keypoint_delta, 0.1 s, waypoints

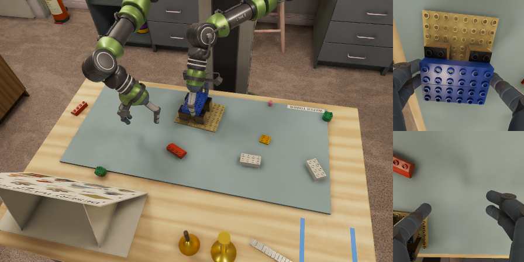R -228 720 602, 0 100 0, -99 0 12, 78, tips 0 -48 145, 12 47 146, -12 47 146. L -42 738 683, 0 100 0, -35 0 -94, 89, tips 0 50 144, 12 -56 146, -12 -56 146. Base. Camera 816, -5 80 60, 100 6 0

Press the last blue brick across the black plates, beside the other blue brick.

R499501499500499500500499500t500500500i500500500m500499500 L500513500508501518497497491t500463494i500535498m500534498 B501500500
